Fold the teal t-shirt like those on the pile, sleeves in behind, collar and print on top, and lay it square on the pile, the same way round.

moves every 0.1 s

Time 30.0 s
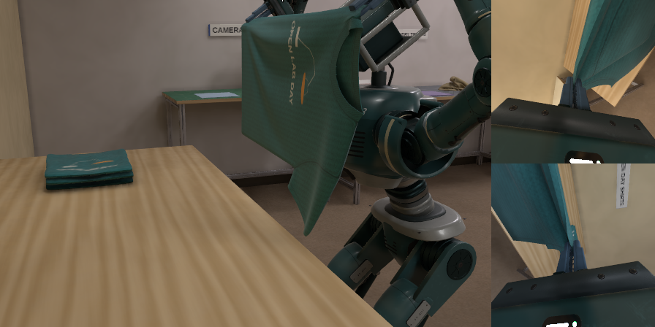C514 R500491644422558475445418482004e532520701 L549489493422558475555582518004e607518466

R500508500500500499500 L501507500500500499500
R500515500501500498500 L501514500501500498500
R500517500501500497500 L500517500501500497500
R500517500501500497500 L500518500501500497500
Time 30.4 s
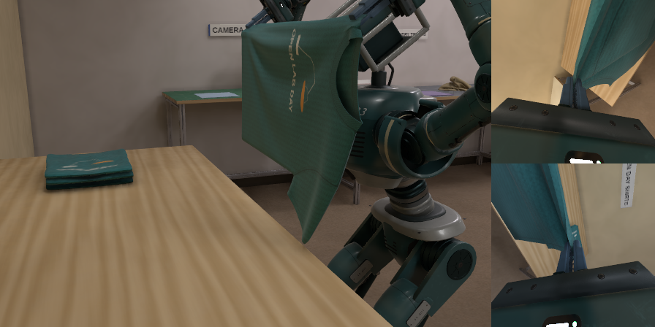C514 R500496644424560475443420481004e531523703 L549494493424560475557580519004e608521464

R500517501501501497500 L500518501501500497500
R500518501501500497500 L500517500501500497500e506508497
R500518500501500497500 L500517500501500497500
R500517500501500497500 L501517500501500497500
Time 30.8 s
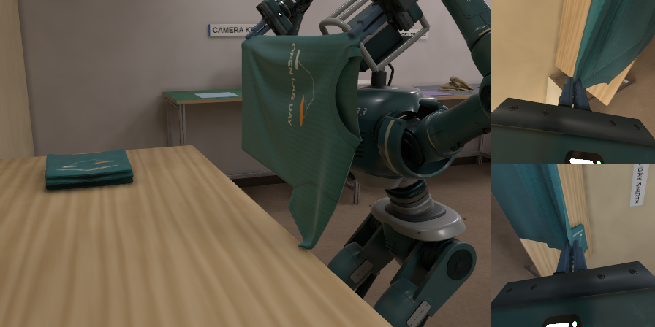C514 R500504644427564476439423480004e531527705 L549502494427564476561577520004e610524463

R500517500501500497500 L500518500501500497500
R499518500501500497500 L499518500501500497500
R497517499501500496500 L497518499501500496500
R494517498502500496500 L495518498501500496500
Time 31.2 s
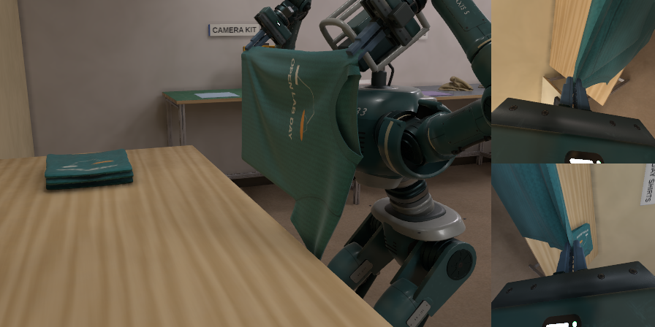C514 R500512644430568477435427479004e530531706 L549510494430568477564574521004e610528461

R489518497502500496500 L490518496501500496500
R486518496501500496500 L486518495501500495500
R483518495501500496500e499505501 L484518494502500495500
R482518494502500496500 L482518494502500496500
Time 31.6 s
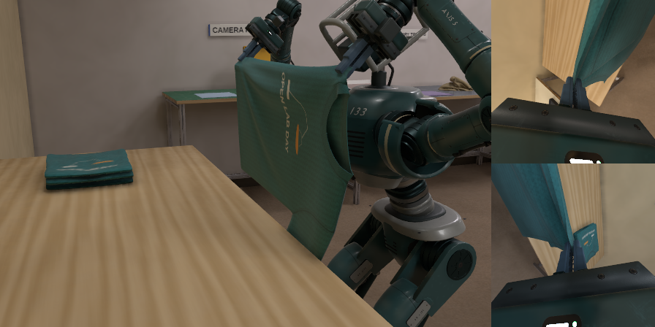C514 R494520642435573479431431477004e529534707 L543518492435573479569568523004e609531460

R482517494502500496500 L482519493501500496500
R481518494501500496500 L482519493501500496500
R482518494501500497500 L483519494501500497500
R483518494501501498500 L483518494500500498500
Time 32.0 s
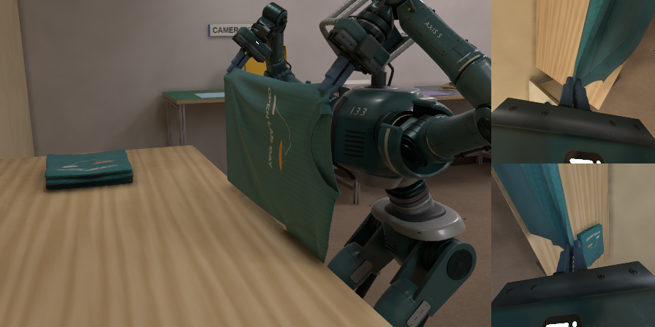C514 R485528640439577480427436476004e527536706 L535526489439577480573564524004e607534459

R483518494501500498500 L483518494500500498500
R481518494500500498500 L482519494501500498500
R481518494500500498500 L482519494501500498500e498503499
R481519494501500498500 L482520494e498503499
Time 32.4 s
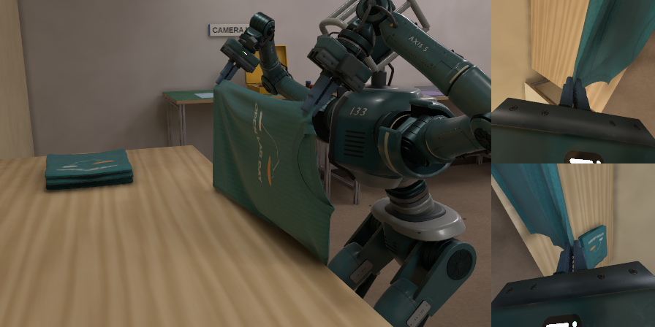C514 R477537637442579481425439475004e525538706 L527535486442579481575561524004e605536458

R480519494501500498500 L481519493500500499500e496502499
R480519494 L480520493501500498500
R480519493500500498500 L480519493501500498500
R480519493 L481519493500500498500
